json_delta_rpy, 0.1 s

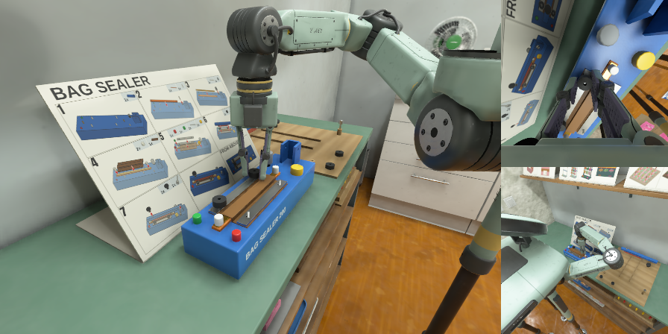R 555 54 90, 0 -1 -100, -89 -45 1, 22. Base. Camera 323 460 323, 46 -77 -45, -86 -51 0

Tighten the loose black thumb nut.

{"arm": {"position": {"x": 0.3, "y": -0.2, "z": -0.1}, "rotation": {"roll": 0.0, "pitch": 0.0, "yaw": -0.2}, "grip": 0.14}}
